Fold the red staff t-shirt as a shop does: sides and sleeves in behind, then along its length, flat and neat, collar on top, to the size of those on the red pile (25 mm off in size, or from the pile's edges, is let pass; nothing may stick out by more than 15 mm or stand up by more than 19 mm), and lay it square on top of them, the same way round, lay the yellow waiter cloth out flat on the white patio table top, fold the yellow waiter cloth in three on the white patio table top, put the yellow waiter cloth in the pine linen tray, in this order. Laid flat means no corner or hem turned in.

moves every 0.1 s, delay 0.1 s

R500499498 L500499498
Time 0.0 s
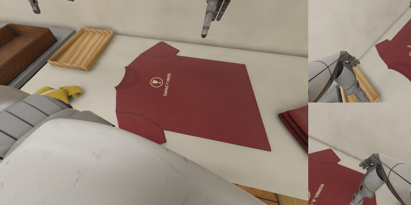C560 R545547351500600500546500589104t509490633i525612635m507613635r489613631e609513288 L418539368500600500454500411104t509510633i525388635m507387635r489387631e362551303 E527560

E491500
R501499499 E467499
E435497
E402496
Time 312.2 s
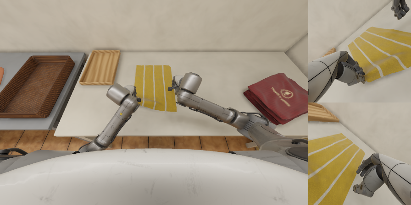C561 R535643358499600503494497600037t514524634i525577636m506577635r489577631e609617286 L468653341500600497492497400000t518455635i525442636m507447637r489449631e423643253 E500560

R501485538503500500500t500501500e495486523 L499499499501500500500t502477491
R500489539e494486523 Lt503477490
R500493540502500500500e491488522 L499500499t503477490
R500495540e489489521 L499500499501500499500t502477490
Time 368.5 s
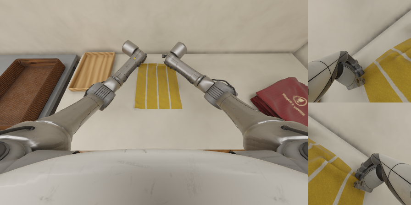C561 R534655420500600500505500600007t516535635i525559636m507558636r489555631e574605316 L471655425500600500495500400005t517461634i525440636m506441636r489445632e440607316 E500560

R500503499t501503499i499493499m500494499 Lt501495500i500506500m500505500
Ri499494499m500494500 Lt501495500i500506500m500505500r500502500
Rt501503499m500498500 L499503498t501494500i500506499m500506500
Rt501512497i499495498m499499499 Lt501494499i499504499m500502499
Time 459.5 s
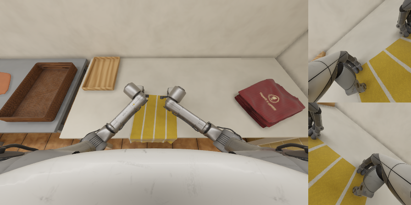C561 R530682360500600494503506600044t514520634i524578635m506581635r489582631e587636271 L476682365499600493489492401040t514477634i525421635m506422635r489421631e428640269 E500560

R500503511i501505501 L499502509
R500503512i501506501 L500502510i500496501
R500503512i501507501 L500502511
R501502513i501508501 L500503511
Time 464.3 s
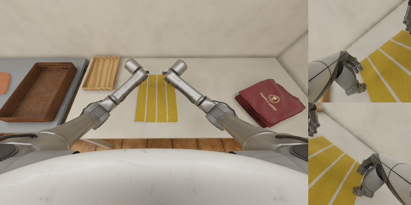C561 R534669391500600494501506600045t514520634i525581636m507582635r489582631e582625292 L474669396499600494495494400040t514477634i525421635m506421635r489421631e429626295 E500560

R507499461e517510476 L497498467
R506500461 L497500466
R507500462 L497501467
R507500461 L497501467499499500500
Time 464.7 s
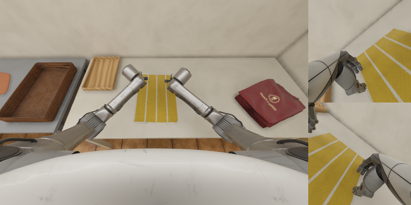C561 R537668375500600495501505600045t514520634i525581636m507582635r489582631e589631280 L472668382499600494495494400040t514477634i525421635m506421635r489421631e424632285 E500560

R507500461 L497500468
R507500461 L497500468
R508500462 L497500468
R508500462e514503474 L497500467
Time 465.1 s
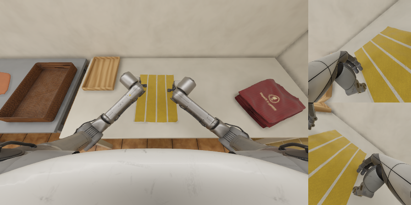C561 R540668359500600495501505600045t514520634i525581636m507582635r489582631e595634267 L471668369499600494496494400040t514477634i525421635m506421635r489421631e421637274 E500560

R508500462 L497500468
R508501461 L498500468e492505479
R508501462 L499499469e492505479
R508500462 L498499469500499500500e494505478
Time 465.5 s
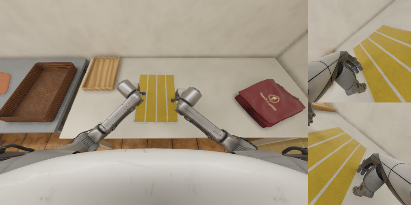C561 R543668342500600495500505600045t514520634i525581636m507582635r489582631e601635253 L470668355499600494496494400040t514477634i525421635m506421635r489421631e417640263 E500560

R509500463 L498500469
R508501466 L498500472
R507501470 L499499476
R504500478 L499500482
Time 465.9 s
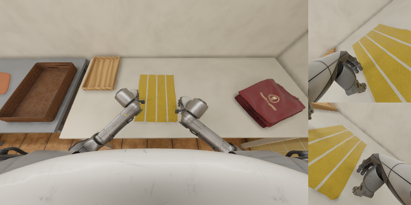C561 R547668328500600495501505600045t514520634i525581636m507582635r489582631e605635239 L469668343499600495497495400040t514477634i525421635m506421635r489421631e415641254 E500560

R503500487 L499500489
R502500494
hold
L500499499
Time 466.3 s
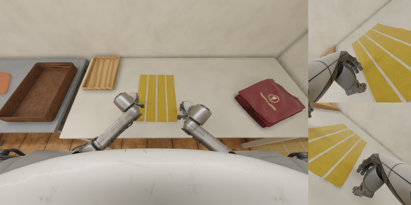C561 R548669323500600494500506600045t514520634i525581636m507582635r489582631e606634236 L469668339499600494497494400040t514477634i525421635m506421635r489421631e415642252 E500560

hold
hold
hold
R499500499499499500500
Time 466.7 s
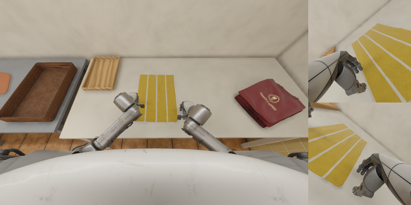C561 R548669323500600494500506600045t514520634i525581636m507582635r489582631e606634236 L469668339499600494497494400040t514477634i525421635m506421635r489421631e415642252 E500560

R498501499499497500500
R497501498499494500500
R496501497498491500500
R496502496498489500500e513492510
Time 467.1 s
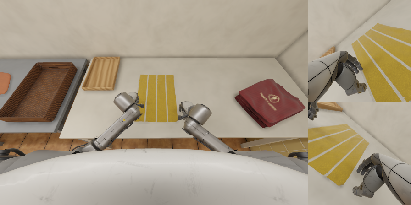C561 R547669322501600492492509599045t514520634i525581636m507582635r489582631e608633238 L469668339499600494497494400040t514477634i525421635m506421635r489421631e415642252 E500560

R495503496497488500500e514491511
R495503496497487500500e512491512
R494502497497487499500e511492512
R494502496497487499500e510492513
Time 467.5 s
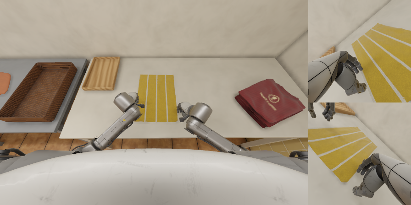C561 R545671320504599488473513595045t514520634i525581636m507582635r489582631e614629243 L469668339499600494497494400040t514477634i525421635m506421635r489421631e415642251 E500560

R494503496497488500500
R495502496497488500500
R495502495497487499500
R494502496498487499500
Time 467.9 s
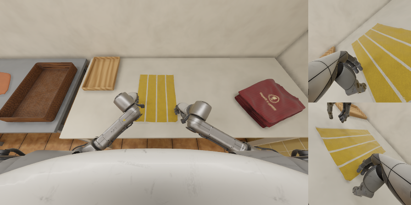C561 R543673319508598484456517588045t514520634i525581636m507582635r489582631e617626248 L469668339499600494497494400040t514477634i525421635m506421635r489421631e415642251 E500560

R494503496498487499500
R494503496497487499500
R495503496497488498500
R495502496498489498500
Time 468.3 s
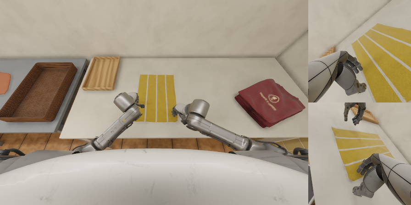C561 R541674317514598483440522577045t514520634i525581636m507582635r489582631e619623254 L469668339499600494497494400040t514477634i525421635m506421635r489421631e415642251 E500560

R496502497498490499500
R497501497499493500500
R497500498499496500500
hold
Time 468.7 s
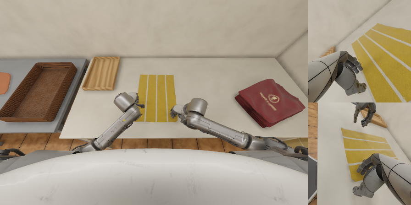C561 R540675316517597483432524569045t514520634i525581636m507582635r489582631e620622258 L469668339499600494497494400040t514477634i525421635m506421635r489421631e415642251 E500560

hold
hold
R497504494
R496508490
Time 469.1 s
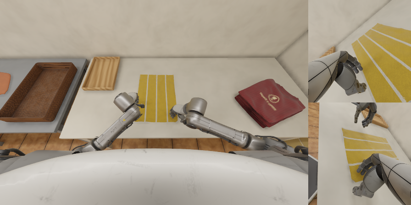C561 R539676315517597482432524569045t514520634i525581636m507582635r489582631e620622257 L469668339499600494497494400040t514477634i525421635m506421635r489421631e415642251 E500560

R498509491
R501508494
R502506496
R502504497
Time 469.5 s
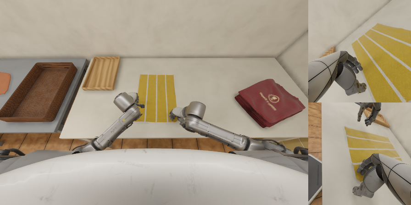C561 R539679313517597482432524569045t514520634i525581636m507582635r489582631e619623254 L469668339499600494497494400040t514477634i525421635m506421635r489421631e415642251 E500560

R503502496
R504501495
R505500495
R504499494
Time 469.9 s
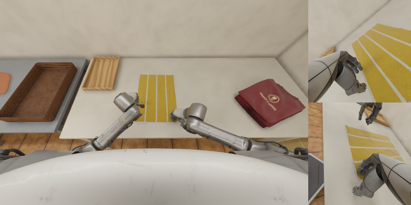C561 R541680311517597482432524569045t514520634i525581636m507582635r489582631e621623252 L469668339499600494497494400040t514477634i525421635m506421635r489421631e415642251 E500560

R504499494
R504499494
R504499495
R504500495
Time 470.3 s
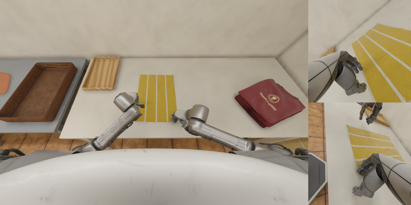C561 R543680309517597483432524569045t514520634i525581636m507582635r489582631e623622250 L469668339499600494497494400040t514477634i525421635m506421635r489421631e415642251 E500560

R503500496
R502500497
hold
R500499498
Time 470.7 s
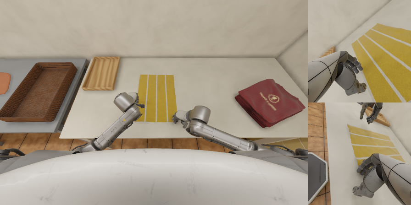C561 R544680308517597482432524569045t514520634i525581636m507582635r489582631e623621249 L469668339499600494497494400040t514477634i525421635m506421635r489421631e415642251 E500560

hold
hold
hold
R500501499
R500502499
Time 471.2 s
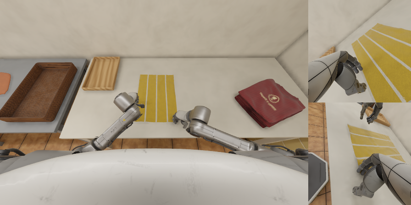C561 R544681308517597482432524569045t514520634i525581636m507582635r489582631e624621248 L469668339499600494497494400040t514477634i525421635m506421635r489421631e415642251 E500560

R500503499
R500502499
R501503498
hold
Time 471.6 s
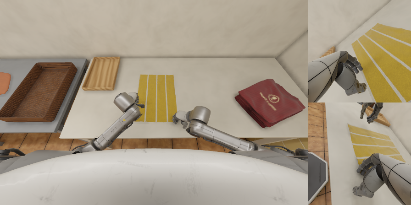C561 R544681308516597483432524569045t514520634i525581635m507582635r489582631e624621248 L469668339499600494497494400040t514477634i525421635m506421635r489421631e415642251 E500560

R501502498500500499500
hold
hold
hold
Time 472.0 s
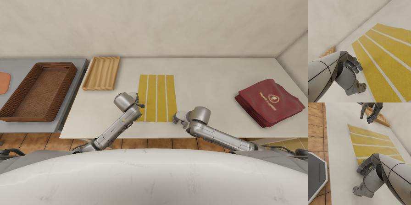C561 R544681308516597483432523569045t514520634i525581635m507582635r489582631e624621248 L469668339499600494497494400040t514477634i525421635m506421635r489421631e415642251 E500560

Ri499501500
hold
hold
hold
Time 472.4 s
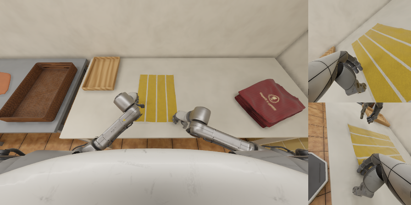C561 R544681308516597483432523569045t514520634i525581635m507582635r489582631e624621248 L469668339499600494497494400040t514477634i525421635m506421635r489421631e415642252 E500560

hold
Rm500500501
hold
hold
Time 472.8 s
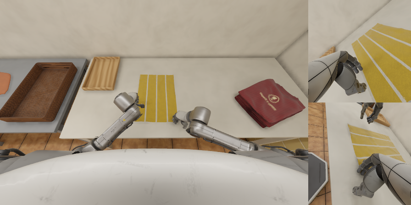C561 R544681308516597483432523569045t514520634i525581635m507581635r489582631e624621248 L469668339499600494497494400040t514477634i525421635m506421635r489421631e415642252 E500560

hold
Ri500500501
hold
hold
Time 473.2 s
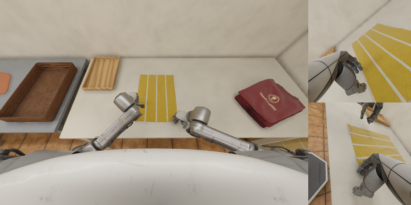C561 R544681308516597483432523569045t514520634i525581636m507581636r489582631e624621248 L469668339499600494497494400040t514477634i525421635m506421635r489421631e415642252 E500560

R501502499
hold
Ri500501500m500501500
hold
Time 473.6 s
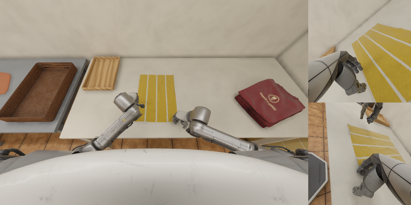C561 R544681308516597483432523569045t514520634i525581636m507581636r489582631e624621248 L469668339499600494497494400040t514477634i525421635m506421635r489421631e415642252 E500560

hold
R501499498
R502497497m500501500
R501494498
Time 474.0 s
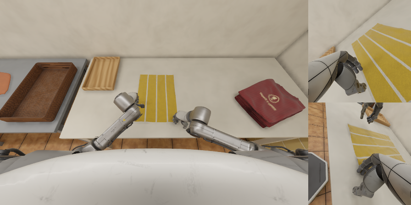C561 R544681308517597483432524569046t514520634i525582636m507582636r489582631e624621248 L469668339499600494497494400040t514477634i525421635m506421635r489421631e415642251 E500560

R500490499
R499486500m500499500
R497484501
R494484505
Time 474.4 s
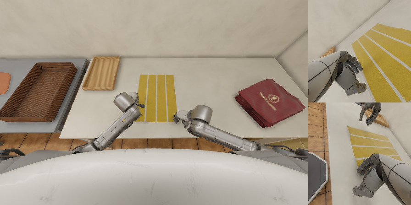C561 R544676308517597483432524569045t514520634i525582636m507581635r489582631e625620249 L469668339499600494497494400040t514477634i525421635m506421635r489421631e415642251 E500560

R491486508
R490489508
R491492507
hold
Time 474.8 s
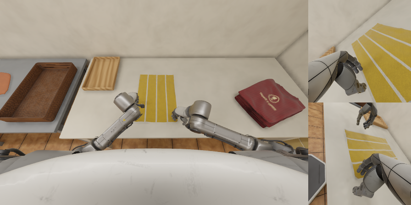C561 R541671311517597483432524569045t514520634i525582636m507581635r489582631e622621255 L469668339499600494497494400040t514477634i525421635m506421635r489421631e415642251 E500560

R498498500
hold
hold
R500503500
R500507500
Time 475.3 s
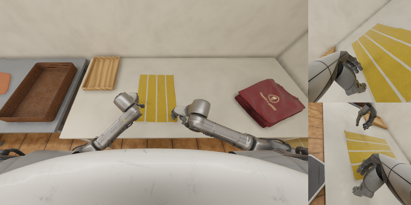C561 R540671312517597483432524569045t514520634i525582636m507581635r489582631e622621255 L469668339499600494497494400040t514477634i525421635m506421635r489421631e415642251 E500560

R500511498
R501513497
R502513496
R502511496
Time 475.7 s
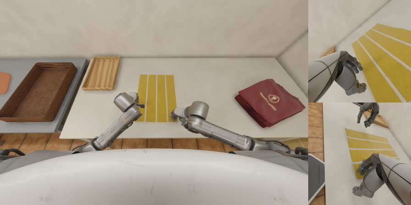C561 R541677311517597483432524569045t514520634i525582636m507581635r489582631e622622253 L469668339499600494497494400040t514477634i525421635m506421635r489421631e415642251 E500560

R503508496
R503506496
R503505496
R503503496
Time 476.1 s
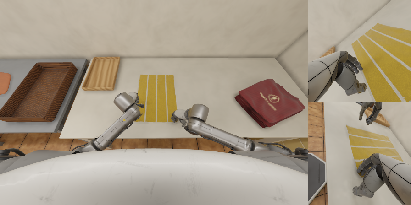C561 R542680310517597483432524569045t514520634i525582636m507581635r489582631e622622250 L469668339499600494497494400040t514477634i525421635m506421635r489421631e415642251 E500560

R503501496
R502500496
hold
hold
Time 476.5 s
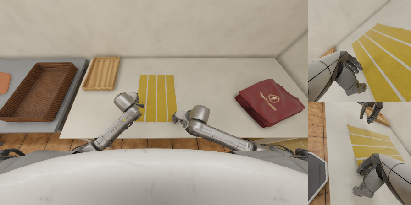C561 R543680309517597483432524569045t514520634i525582636m507581635r489582631e623621249 L469668339499600494497494400040t514477634i525421635m506421635r489421631e415642251 E500560

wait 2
R500500499
R500501499
R500503499
R500503498
R501503498
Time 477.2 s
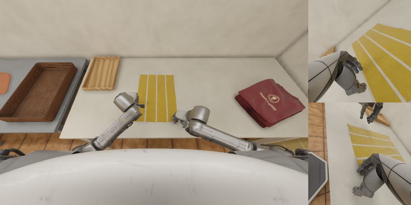C561 R543681309517597483432524569045t514520634i525581636m507581635r489582631e623622249 L469668339499600494497494400040t514477634i525421635m506421635r489421631e415642251 E500560

R501504498
R501503498
Rm500501500
hold
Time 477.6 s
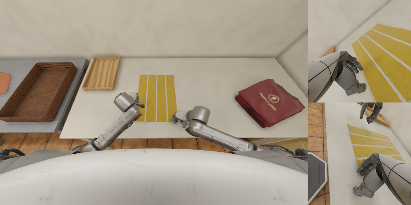C561 R544681309516597483432523569045t514520634i525581635m507580635r489582631e623622248 L469668339499600494497494400040t514477634i525421635m506421635r489421631e415642252 E500560

R501502498i501501500
hold
Rm500501500
R500502498
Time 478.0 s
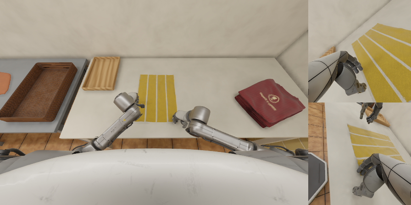C561 R544681309516597483432523569045t514520634i525581635m507581635r489582631e623621248 L469668339499600494497494400040t514477634i525421635m506421635r489421631e415642251 E500560

hold
hold
hold
R500503498
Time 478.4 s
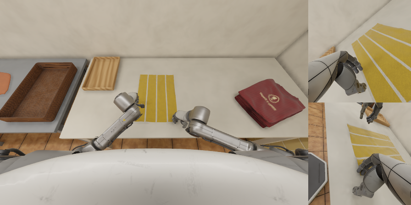C561 R544681309516597483432523569045t514520634i525581635m507581635r489582631e623622248 L469668339499600494497494400040t514477634i525421635m506421635r489421631e415642251 E500560

hold
hold
hold
Ri500501501
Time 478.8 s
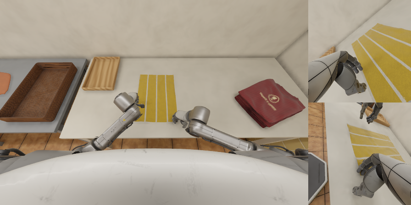C561 R544681309516597483432523569045t514520634i525581635m507581635r489582631e623622248 L469668339499600494497494400040t514477634i525421635m506421635r489421631e415642252 E500560

Rm500501501
hold
hold
hold
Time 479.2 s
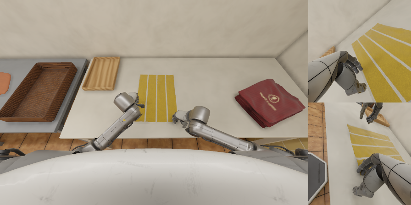C561 R543681309516597483432523569045t514520634i525580636m506581635r489582631e623622248 L469668339499600494497494400040t514477634i525421635m506421635r489421631e415642252 E500560

hold
Ri500502500
Rm500502500
hold
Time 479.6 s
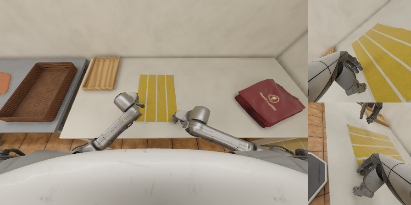C561 R543681309516597483432523569045t514520634i525581635m506581635r489582631e623622248 L469668339499600494497494400040t514477634i525421635m506421635r489421631e415642252 E500560

hold
hold
hold
Rm500501501
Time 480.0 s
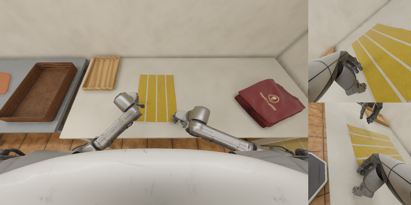C561 R543681309516597483432523569045t514520634i525581635m506581635r489582631e623622248 L469668339499600494497494400040t514477634i525421635m506421635r489421631e415642252 E500560

Ri500502501
hold
hold
hold
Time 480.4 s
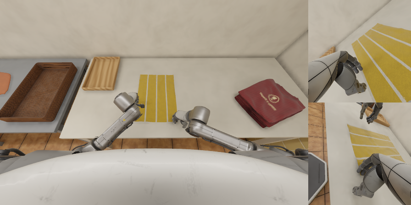C561 R543681309516597483432523569045t514520634i525581636m506581635r489582631e623622248 L469668339499600494497494400040t514477634i525421635m506421635r489421631e415642252 E500560

hold
Ri501503500
hold
hold
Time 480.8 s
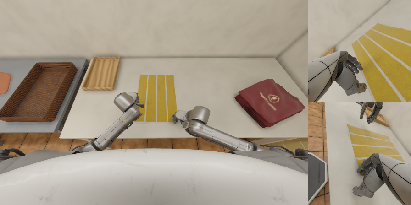C561 R543681309516597483432523569045t514520634i525581635m506581635r489582631e623622248 L469668339499600494497494400040t514477634i525421635m506421635r489421631e415642252 E500560

hold
hold
hold
hold
